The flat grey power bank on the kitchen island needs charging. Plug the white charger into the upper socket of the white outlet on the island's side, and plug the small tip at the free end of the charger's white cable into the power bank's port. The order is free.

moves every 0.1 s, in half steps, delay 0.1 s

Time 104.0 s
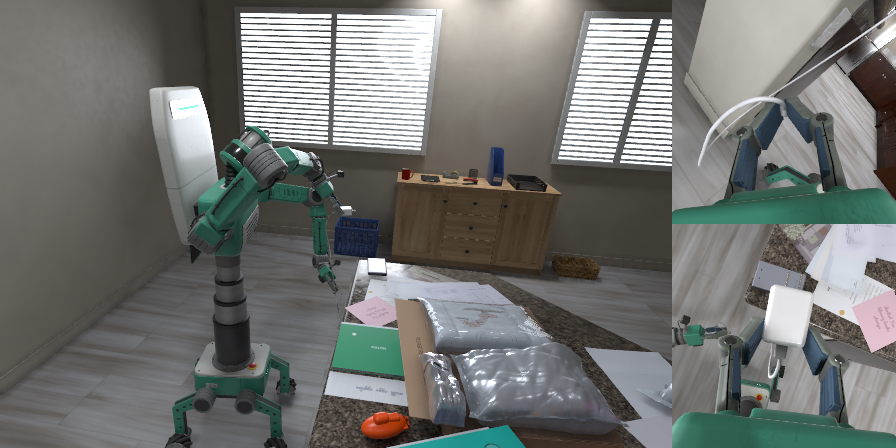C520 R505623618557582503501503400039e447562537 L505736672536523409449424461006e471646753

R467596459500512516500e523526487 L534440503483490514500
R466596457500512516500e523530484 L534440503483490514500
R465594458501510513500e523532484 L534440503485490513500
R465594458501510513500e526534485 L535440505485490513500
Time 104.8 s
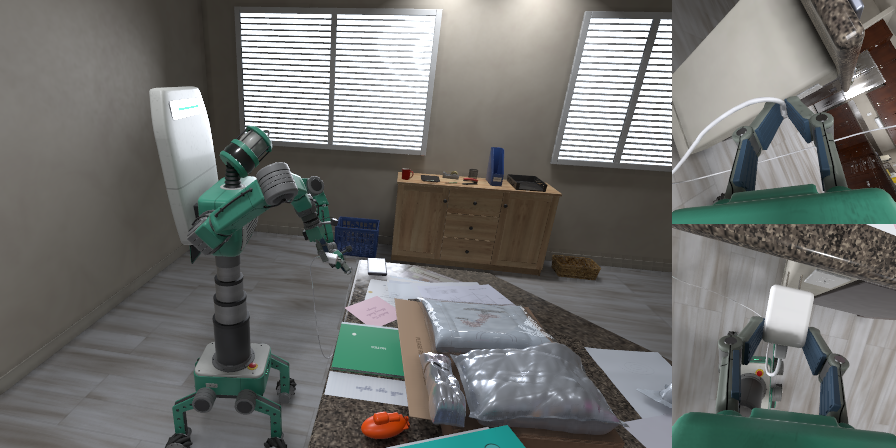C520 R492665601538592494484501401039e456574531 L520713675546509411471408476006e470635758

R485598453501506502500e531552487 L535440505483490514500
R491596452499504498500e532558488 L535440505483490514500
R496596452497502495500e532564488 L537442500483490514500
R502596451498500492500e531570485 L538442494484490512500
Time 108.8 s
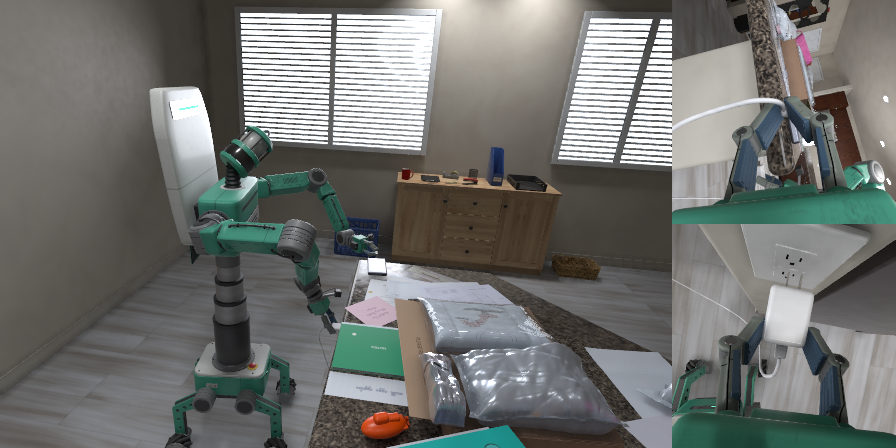C520 R502723573549587490482499402039e470613522 L549683664560497420498400502006e474624750

hold
hold
hold
hold
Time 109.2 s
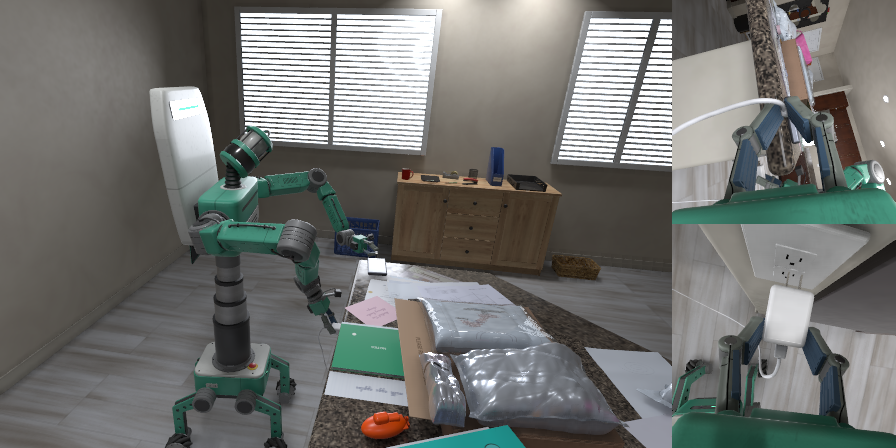C520 R502723573549587490482499402039e470613522 L549683664560497420498400502006e474624750

hold
R503496501
R507494500
R510492501
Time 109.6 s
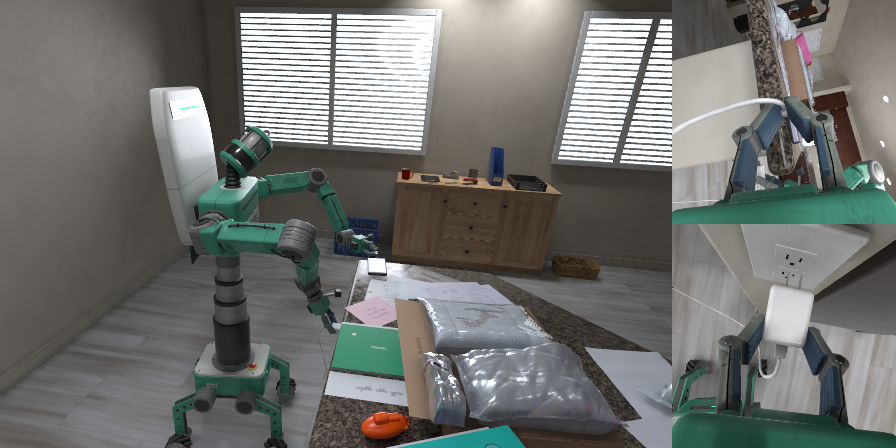C520 R502723573549587490482499402039e471613522 L549683664560497420498400502006e474624750

R510494501
R512496500
R515496498
R517496497
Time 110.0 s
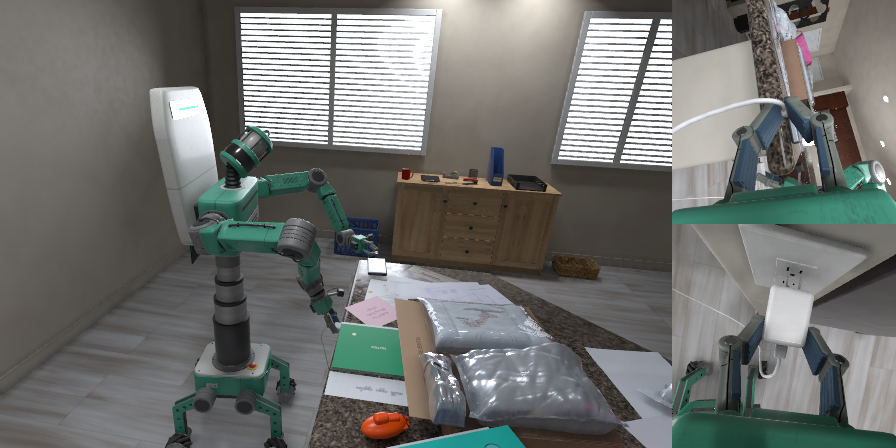C520 R505723573549587490482499402039e471612523 L549683664560497420498400502006e474624750

R518496495
R518496495
R516496496
R509496499
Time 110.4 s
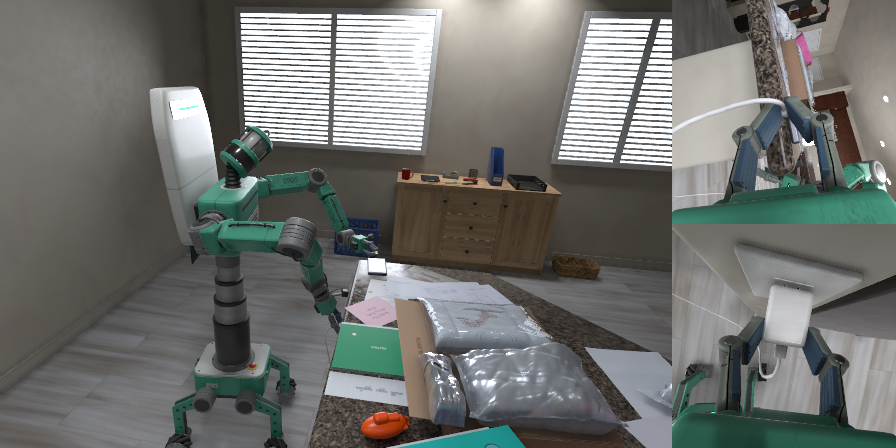C520 R509723572549587490482499402039e471612523 L549683664560497420498400502006e474624750

R508496498502500499500
R508496498
hold
hold
R502496499
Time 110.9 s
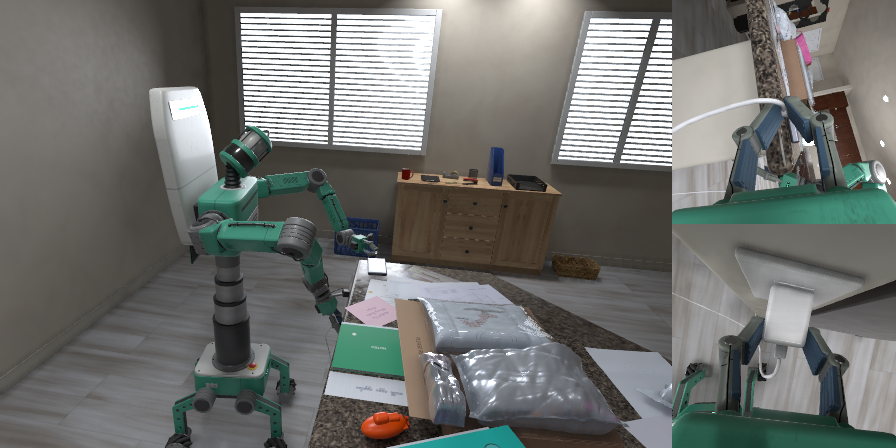C520 R509723572549587491483499401039e471612523 L549683664560497420498400502006e474624750

R496496500
hold
hold
R496496500
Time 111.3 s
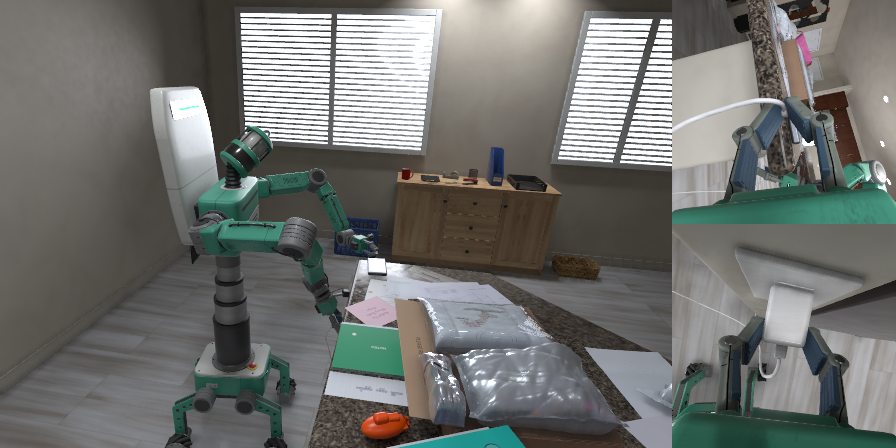C520 R509723572549587491483499401039e471612523 L549683664560497420498400502006e474624750

hold
hold
R497496499
R499496498500500500523
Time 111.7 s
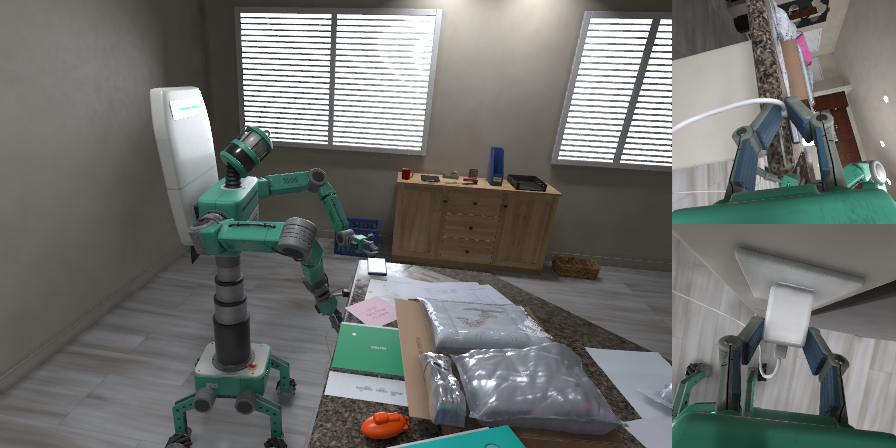C520 R509723572549587491483499401039e471612523 L549683664560497420498400502006e474624750

hold
hold
hold
hold
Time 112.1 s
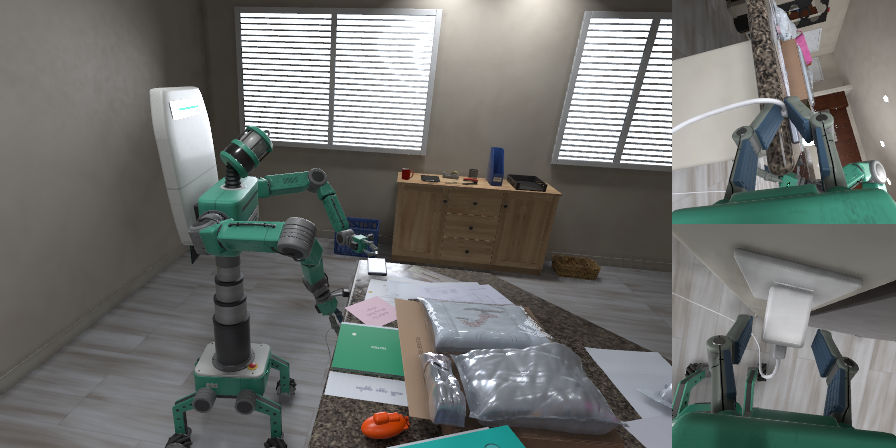C520 R509723572549587491483499402063e471611523 L549683664560497420498400502006e474624750

hold
R496496500
R480484505
R461466508502502499500
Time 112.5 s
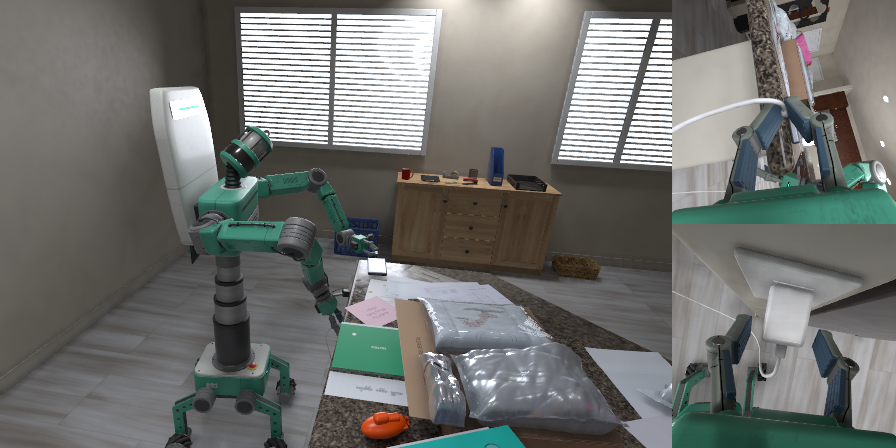C520 R509722572549587491483499402063e471611523 L549683664560497420498400502006e474624750

R445442513502506499500
R440426516504510502506
R451410519506520506500
R464400521508530507510
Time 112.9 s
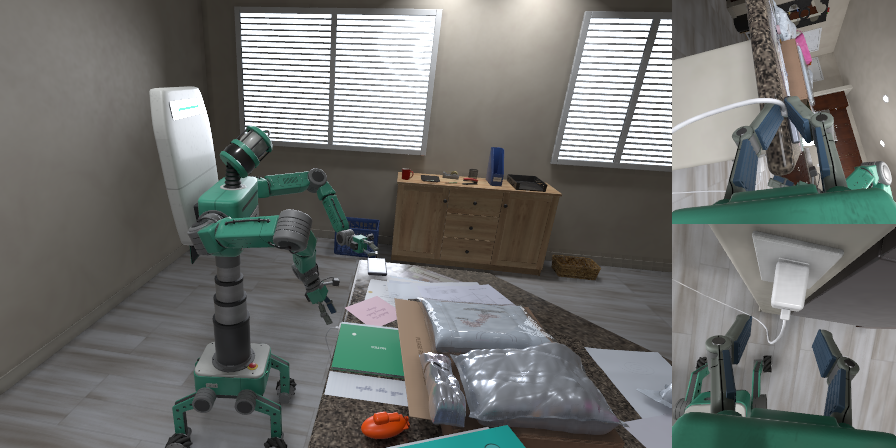C520 R498710575547587491478502403063e468605521 L549683664560497420498400502006e474624750

R472396523509534508500
R474396524510536510505
R480400525510536510500
R489408529512536509504
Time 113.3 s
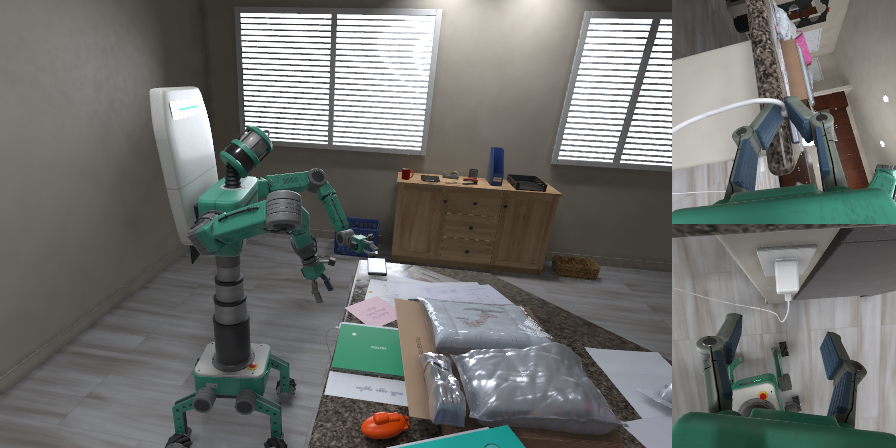C520 R493689580540591486455506411078e461590521 L549683664560497420498400502006e474624750

R504420535512536509500
R516430539510536510505e498476524
R528444544510536510500e511490531
R539456549512536509504e520498539
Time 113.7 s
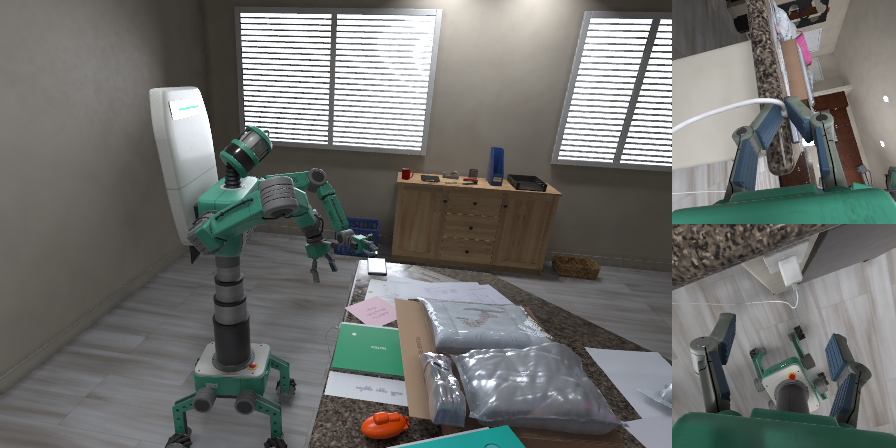C520 R494673587530594485433509426087e457581524 L549683664560497420498400502006e474624750

R553466553511536507500e530506548
R564474556511534507504e535514554
R567478556511534507500e537520557
R568480558511534507504e537522560
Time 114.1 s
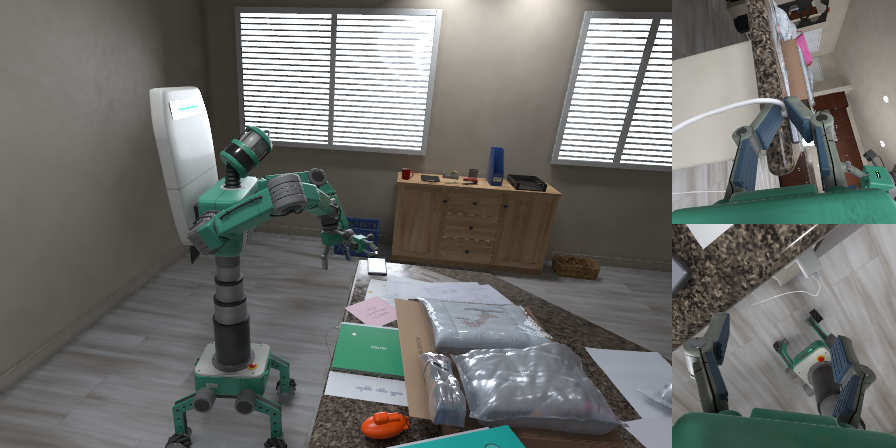C520 R506667599519597486416509447095e462581533 L549683664560497420498400502006e474624750

R568480558511534507500e536526562
R567480556513534506505e535530565
R567478556513536506500e532532567
R568480558511534507503e531538574
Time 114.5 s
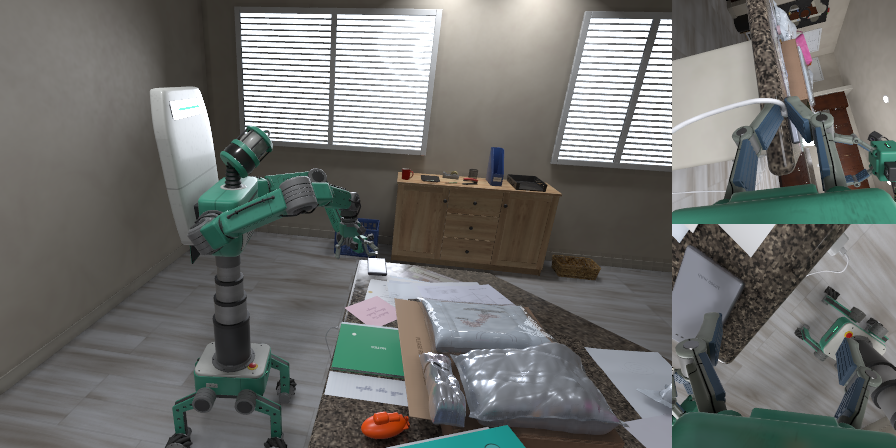C520 R520664611510599490405507471104e469586546 L549683665560497420498400502006e474624750

R571486560510534506500e533548585
R577496562510532506500
R577506562509528504500
R572514558508522502500
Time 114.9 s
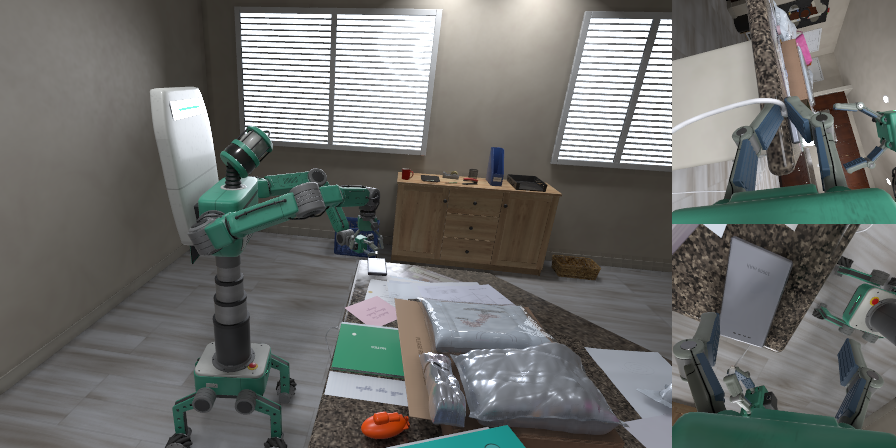C520 R536662625502600496400502495107e475594564 L549683665560497420498400502006e474624750

R557516548505516501500
R539514533504512500500
R519506517
R505500501501502497500
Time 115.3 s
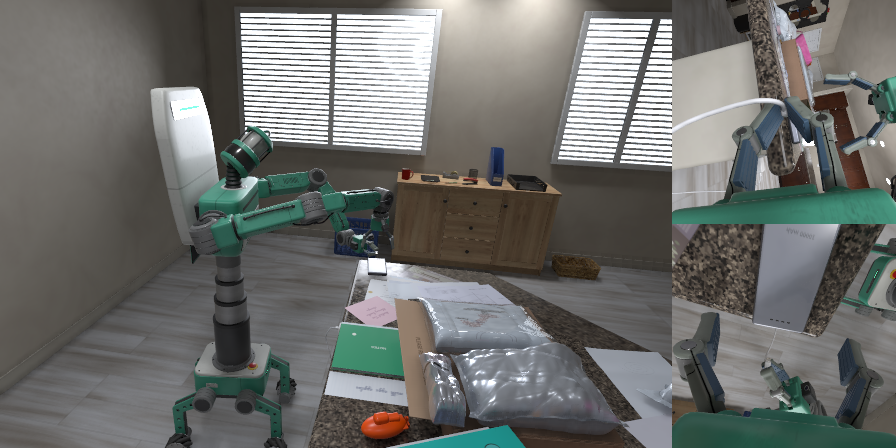C520 R548665635499600499400499506107e477608585 L549683665560497420498400502006e474624750

hold
hold
hold
hold
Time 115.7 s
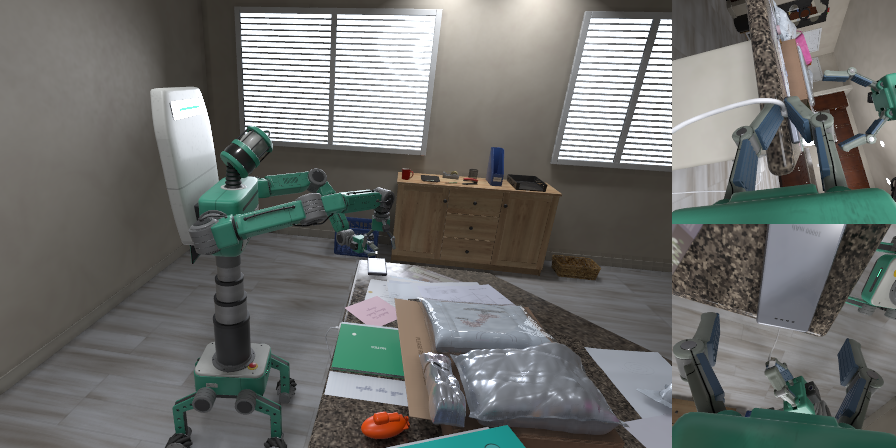C520 R548665635500600499400500507107e477610587 L549683664560497420498400502006e474624750

R493498495
R492498493
R492496493
hold
hold
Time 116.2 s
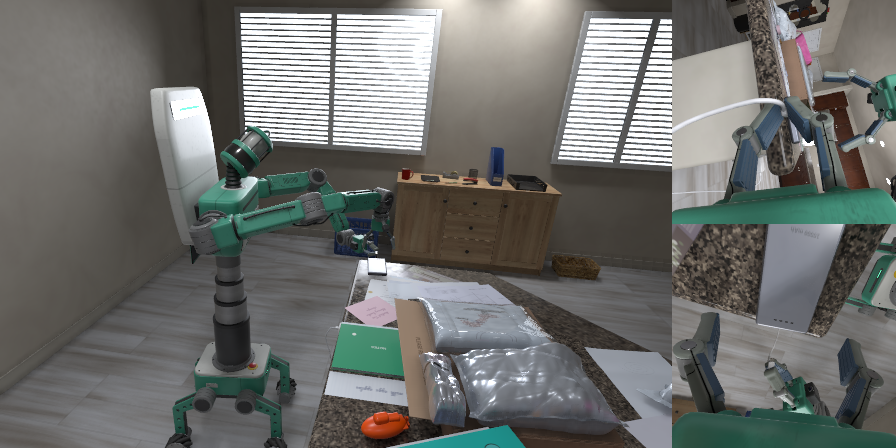C520 R548665634500600499400500507107e477609586 L549683664560497420498400502006e474624750

R494502497 L498496497
R493516495 L497496490501500502500
R493534492 L495496480
R492546491 L494496469504498502500
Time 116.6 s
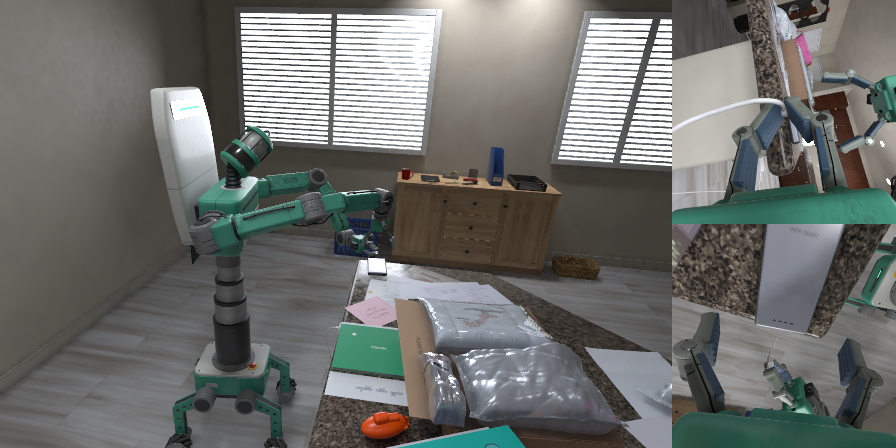C520 R548667634500600499400500507107e477609585 L549683664560497420498400502006e474624750

R492550491502500499494 L494498465505498504500
R493544492 L493496467
R493538495502500499490e509532499 L495494471
R495534499 L496496477
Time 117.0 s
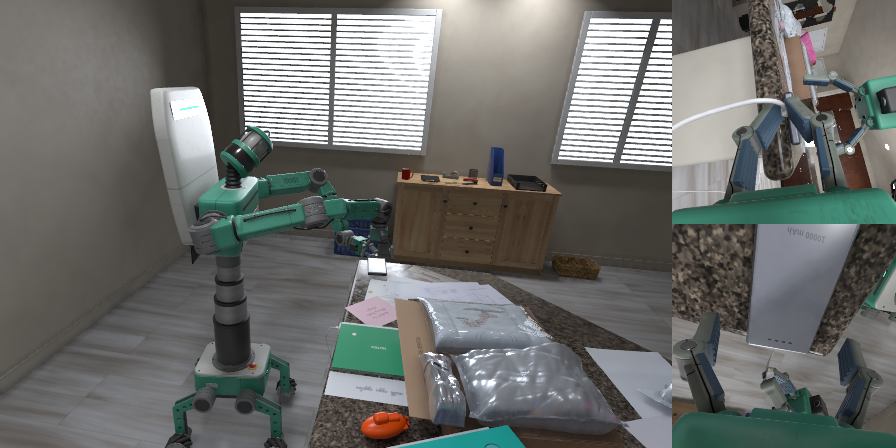C520 R547677633500600500400500507107e479612582 L548683658561500421500400500006e476623747

R496528498 L496496481
R496516498 L496496489
hold
hold
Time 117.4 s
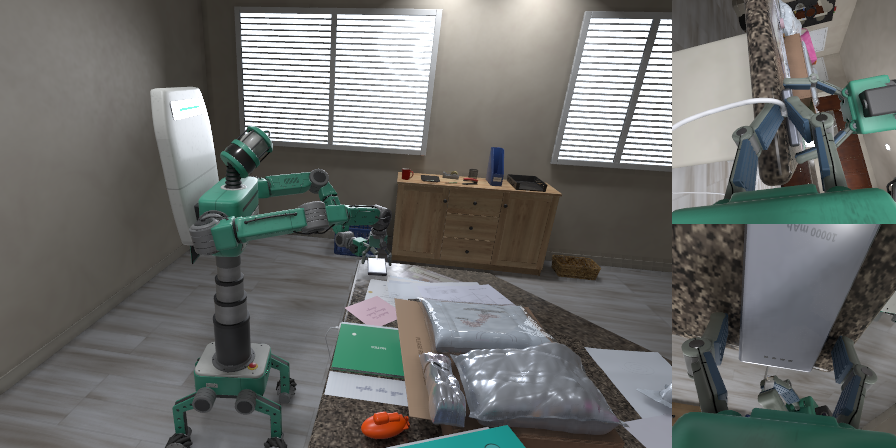C520 R547683633500600500400500507097e479615581 L548683654561500421500400500006e477623745

R496496498500500500460
R496496498500500500460
R496496498500500500460
hold
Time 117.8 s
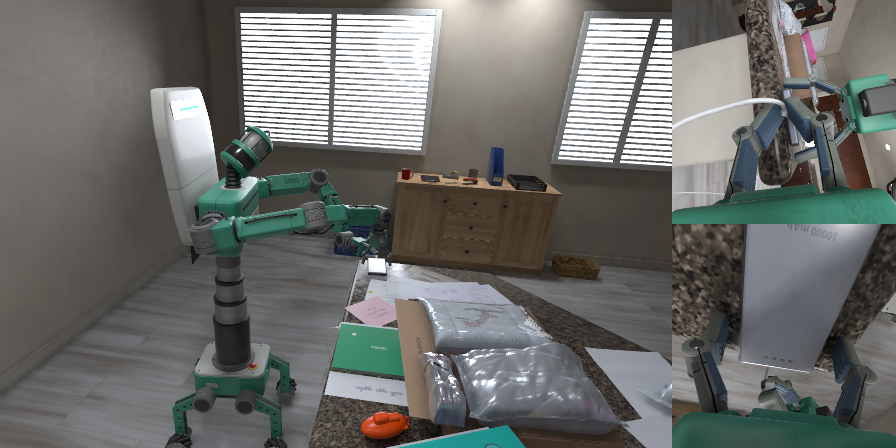C520 R547683633500600500400500507097e479616581 L548683654561500421500400500006e477623745

hold
R495498496500500500460
R496500498500500500490
R496500498500500500490
R496500498500500500490
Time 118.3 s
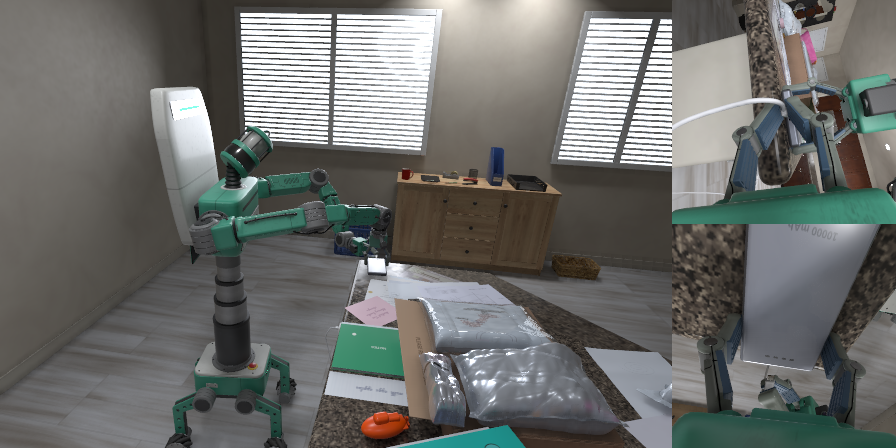C520 R547683633500600500400500507076e479616581 L548683654561500421500400500006e477623745

R497500502
R496500509
R497500515
R497500515
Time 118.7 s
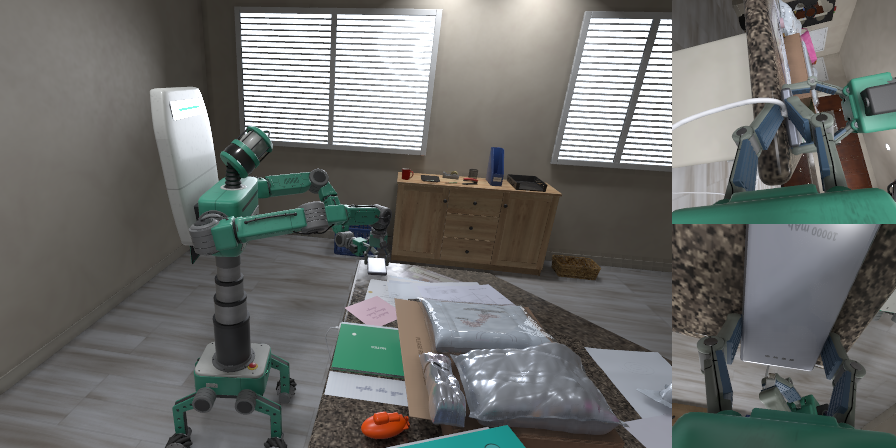C520 R547683634500600500400500507076e479616583 L548683654561500421500400500006e477623745

R495500507
hold
R495500499
hold
L498496497
L497496495500504500500
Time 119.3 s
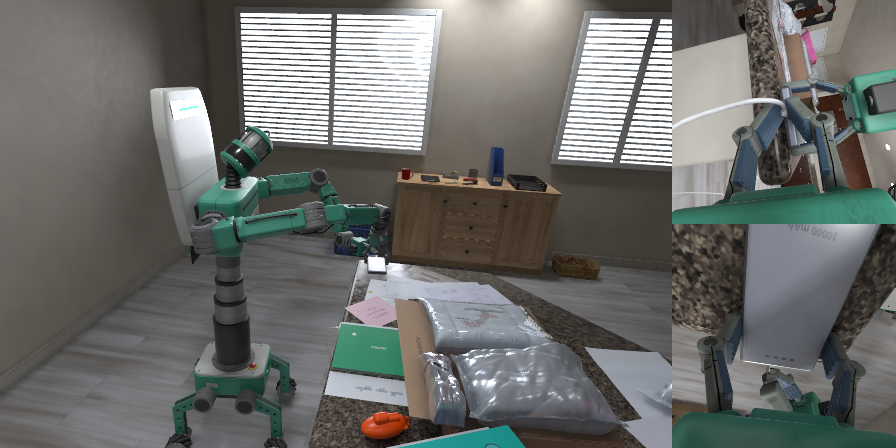C520 R547683636500600500400500507076e479617586 L548683654561500421500400500006e477623745

L497496490499506498500e502512496
L497496490499508498500
L495498491499508498500
L496496489499506498500
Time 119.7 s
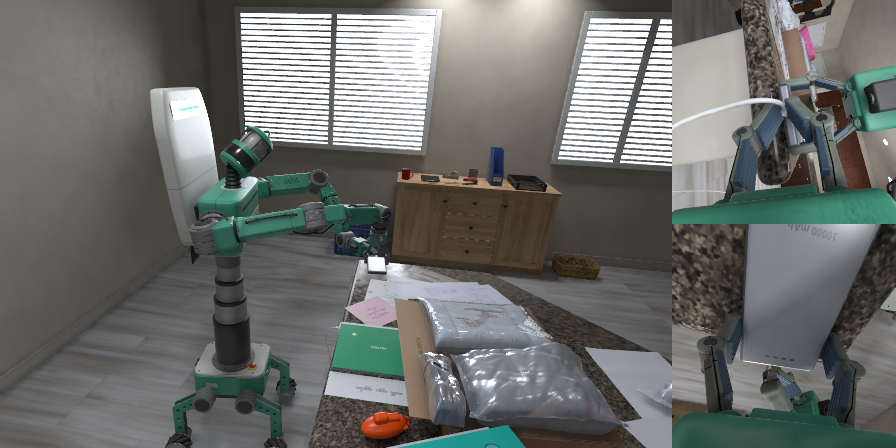C520 R547683636500600500400500507076e479617586 L548683653558500419500400500006e477624745

L498496488
L498496488
R496500498 L497498486
R497500502 L497496486
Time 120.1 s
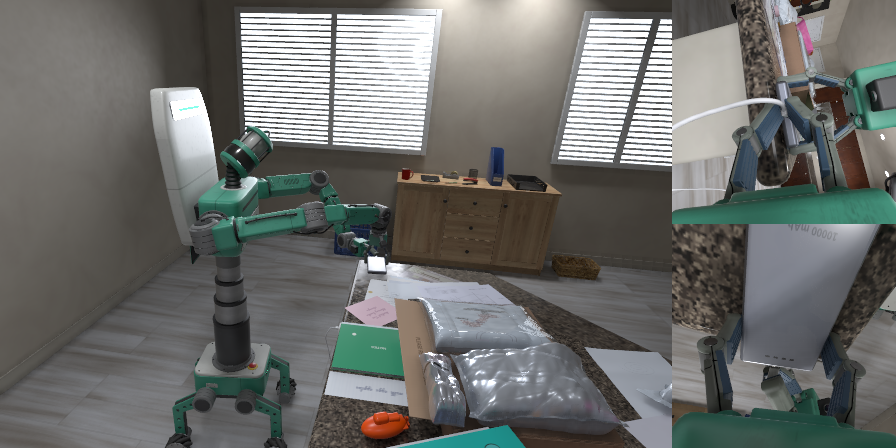C520 R547683636500600500400500507076e479617586 L547683651556499417499400501006e477625743

R496500505 L497496486
R496500509 L496496481
R495500512 L494496478
R494500513 L493496476
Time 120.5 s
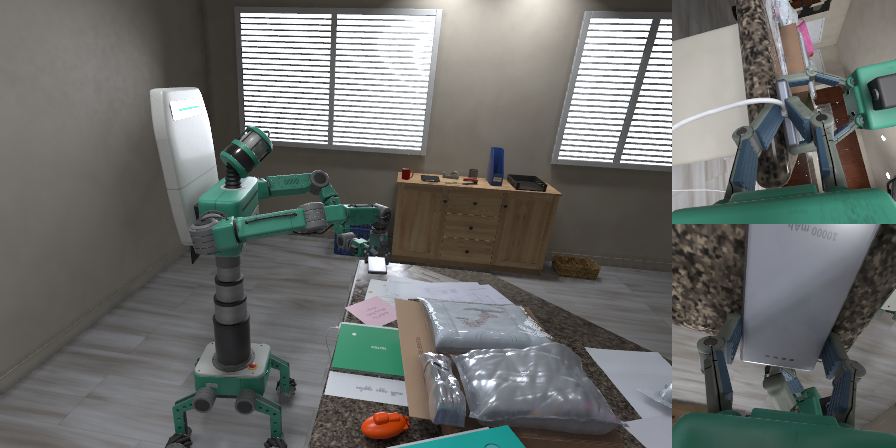C520 R547683636500600500400500507076e478618586 L548683650557499418499400501006e478625743

hold
R492500509 L495496482
R491500505 L493496488
R492500502 L493496492
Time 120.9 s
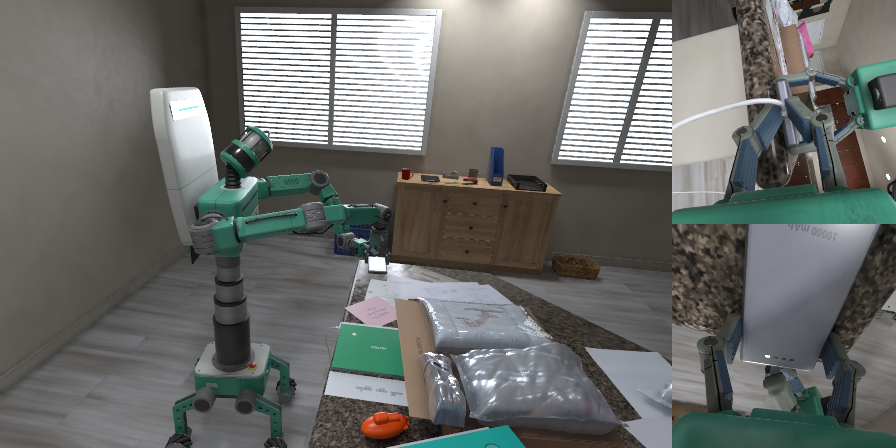C520 R548683636500600499400500507076e478618587 L548683650557499418499400501006e478625743

R492500498 L495496496
hold
hold
L497496495
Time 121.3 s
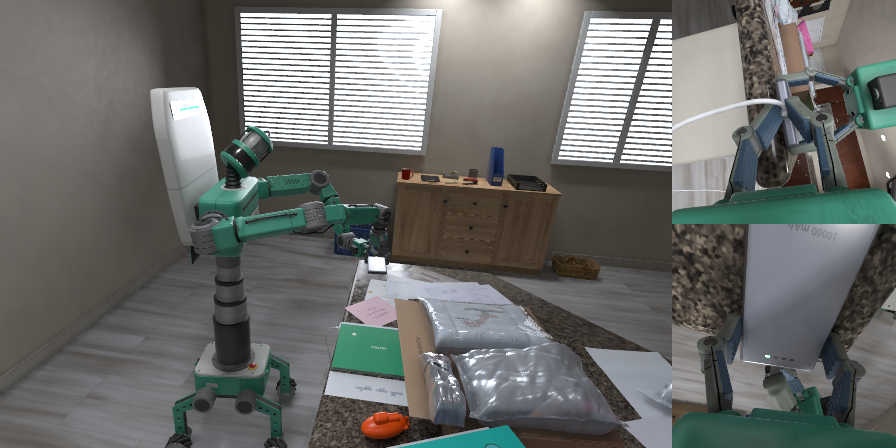C520 R547683636500600500400500507076e478617586 L547683650556499417499400501006e478625743

hold
hold
hold
hold
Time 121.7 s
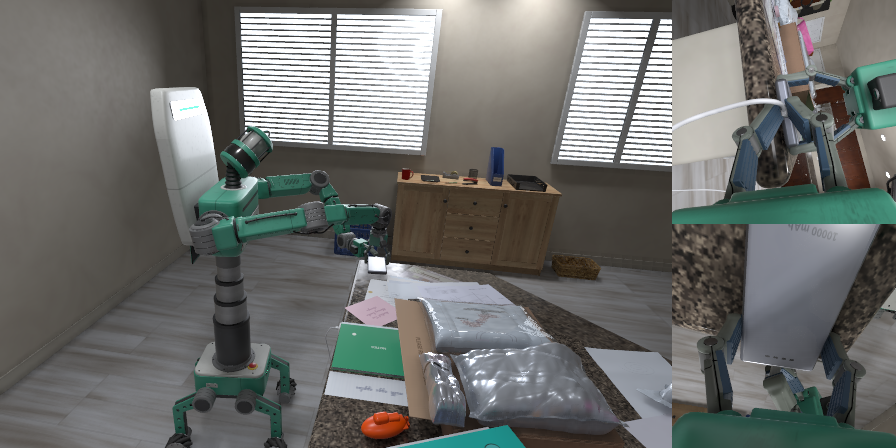C520 R547683636500600500400500507076e478617586 L547683650556499417499400501006e478625743

hold
hold
hold
hold
hold
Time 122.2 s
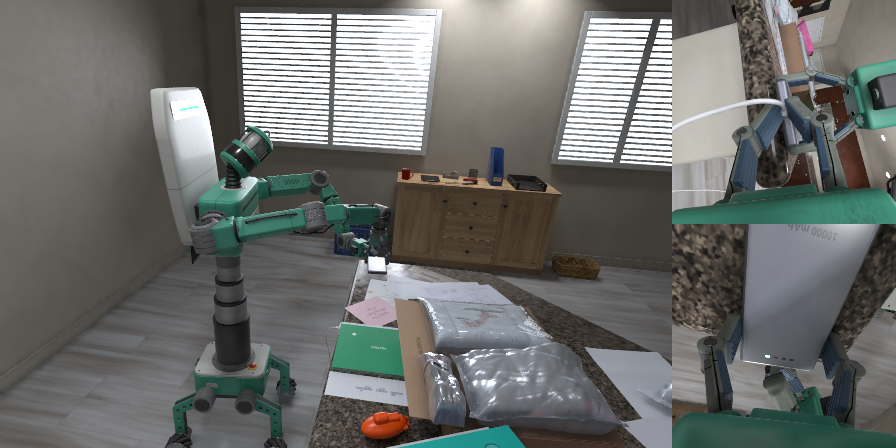C520 R547683636500600500400500507076e479617586 L547683650556499417499400501006e478625743

hold
hold
hold
hold
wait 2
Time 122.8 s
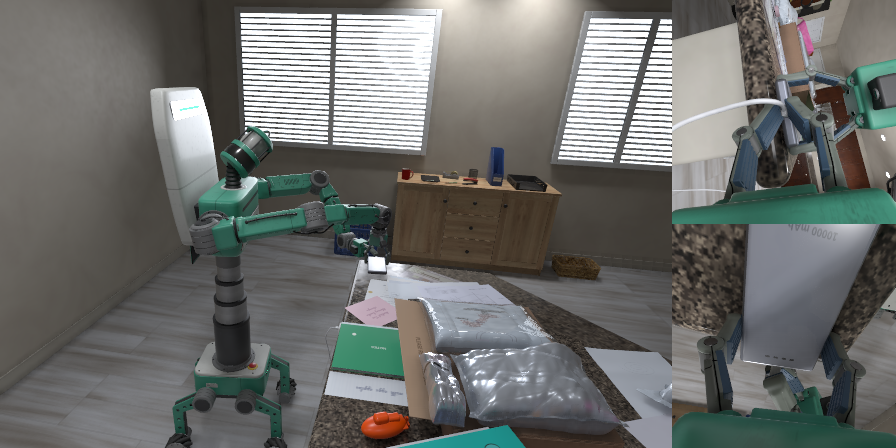C520 R547683636500600500400500507076e479617586 L547683650556499417499400501006e478625743

hold
R495500499500500500529 L497496495500502500534
hold
hold
hold
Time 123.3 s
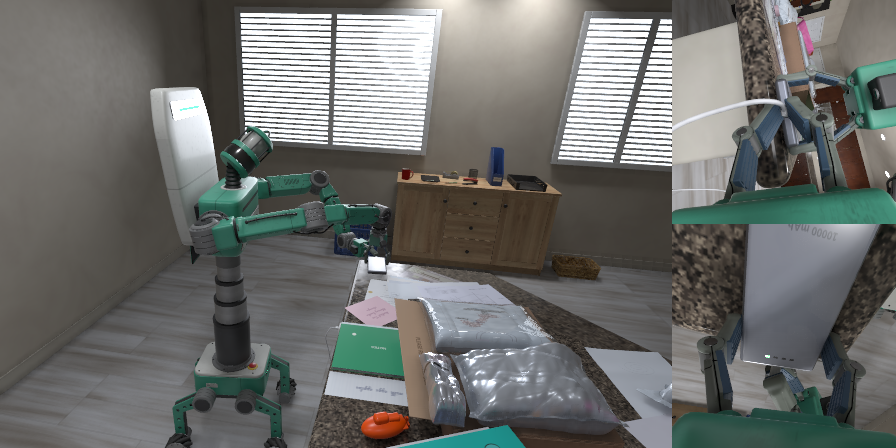C520 R547683636500600500400500507076e478617586 L547683650556499417499400501006e478625743

hold
L497498499
R495496496
hold
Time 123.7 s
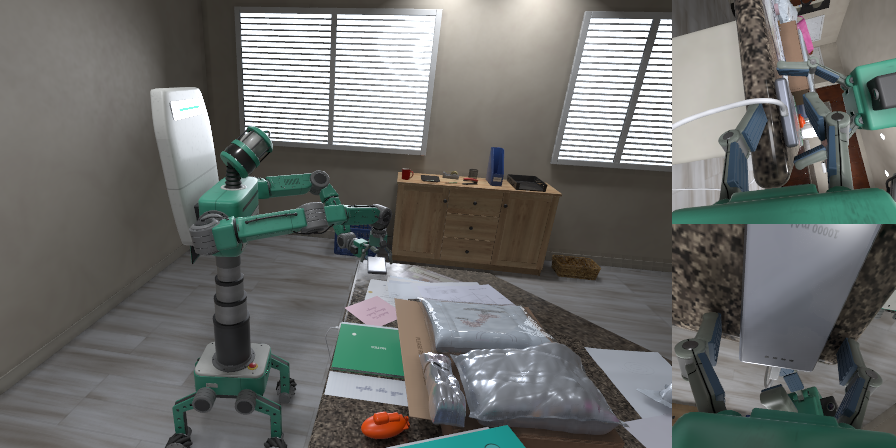C520 R547683636500600500400500507105e478618586 L547683650556499417499400501040e478625742

hold
hold
R495478496 L485496506
R495460496 L473496513
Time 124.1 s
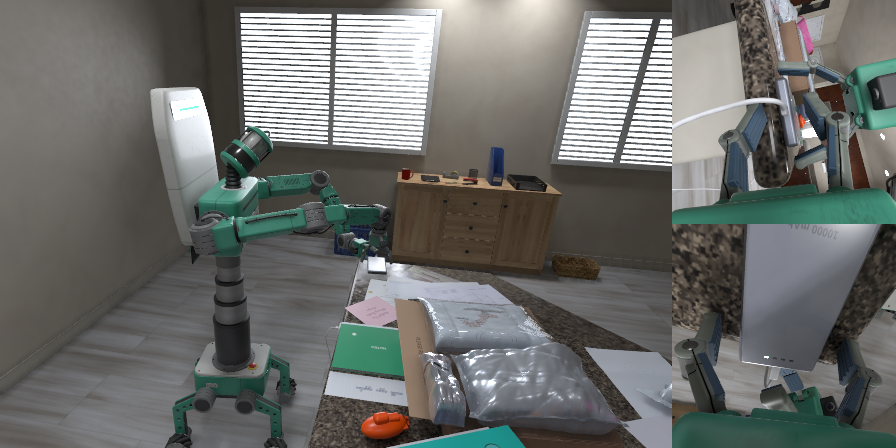C520 R547683636500600500400500507105e478617586 L547683650556499417499400501040e478625742

R494446497 L464496518
R489444497 L461496520
R482438497 L456496523
R473430497e495462482 L448496525
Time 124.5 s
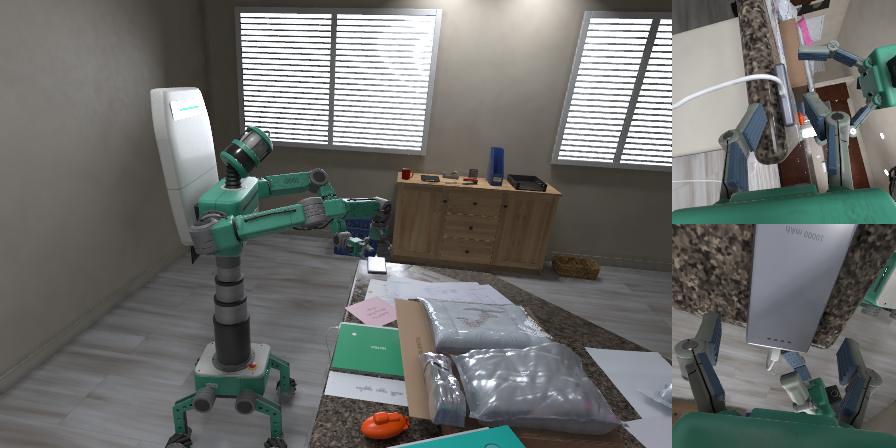C520 R547674636500600500400500507105e478612585 L541683653556499417499400501040e476623747

R461420497e494454473 L440496525e479502540
R457418497 L440498525
R464432498 L450500522
R474450499 L465496515
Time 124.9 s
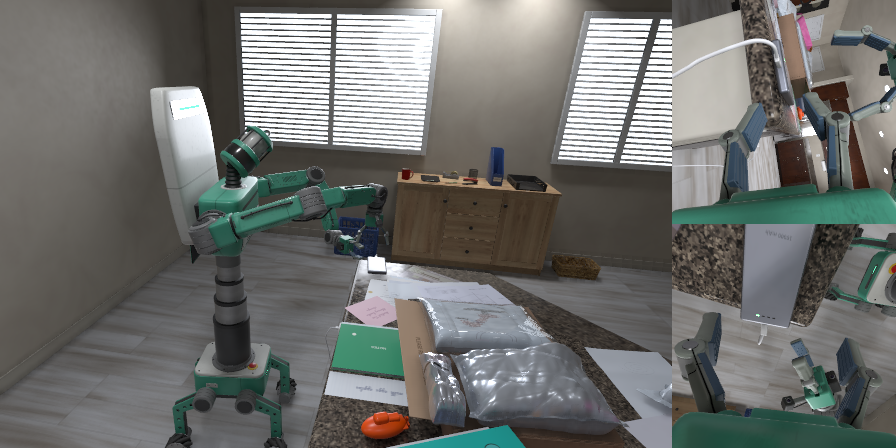C520 R540659636500600500400500507105e476600579 L530683659556499417499400501040e471622756

R485474497 L483496507
hold
hold
hold
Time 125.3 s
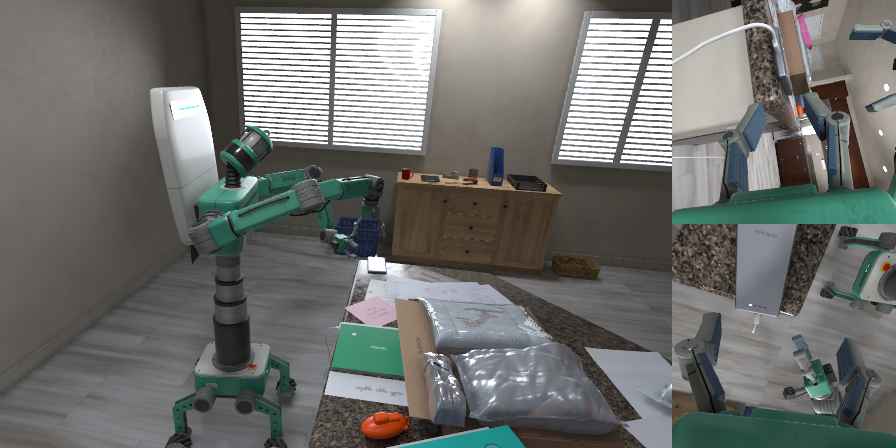C520 R537653636500600500400500507105e475596577 L525683661556499417499400501040e469622759

hold
hold
hold
R499498498
hold
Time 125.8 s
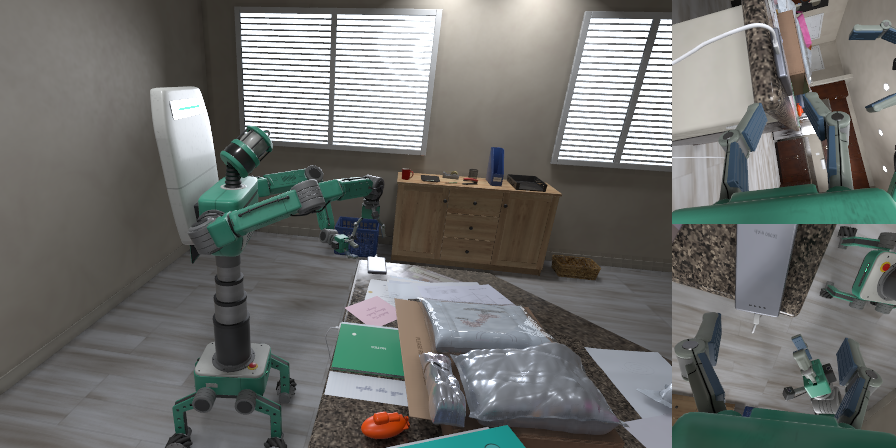C520 R537653636500600500400500507105e475596577 L525683661556499417499400501040e469622759

hold
hold
hold
hold
hold
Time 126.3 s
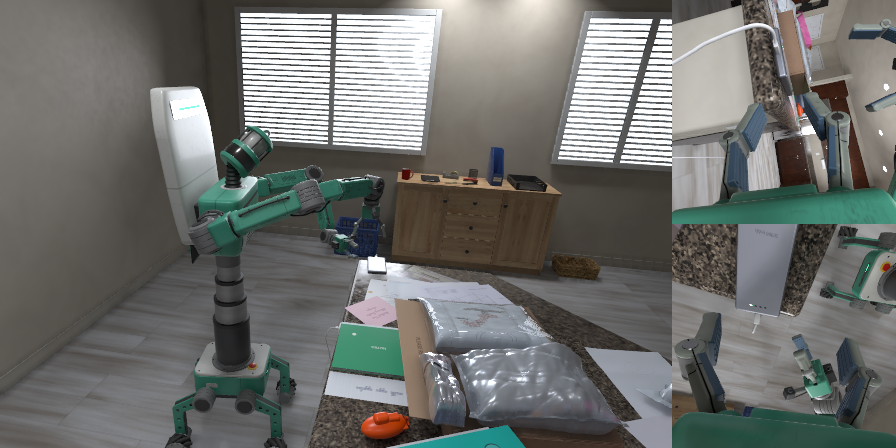C520 R537653636500600500400500507105e475596578 L525683661556499417499400501040e469622759

hold
hold
hold
hold
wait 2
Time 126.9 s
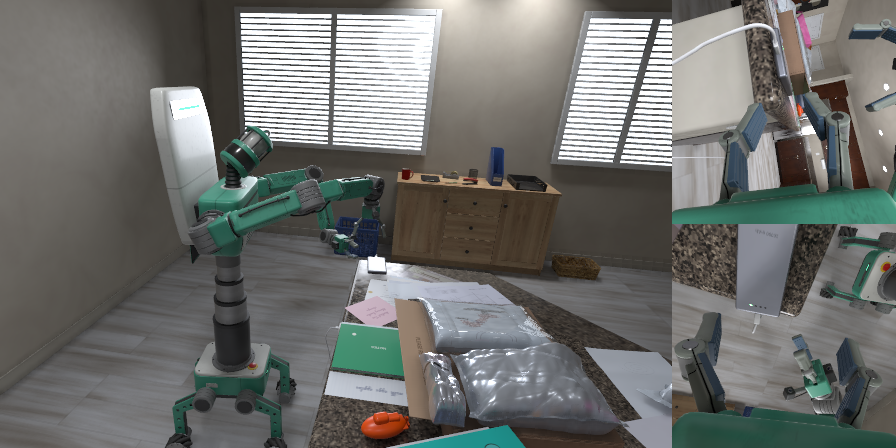C520 R537653636500600500400500507105e475596578 L525683661556499417499400501040e469622759

hold
hold
hold
hold
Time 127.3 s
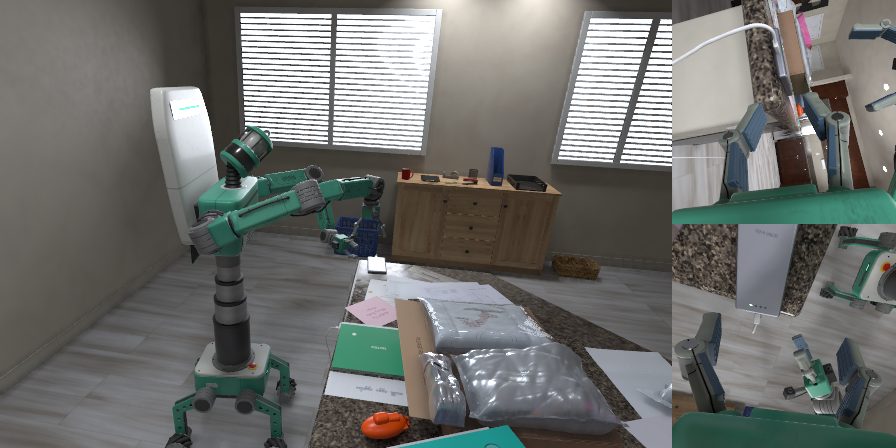C520 R537653636500600500400500507105e475596578 L525683661556499417499400501040e469622759

done
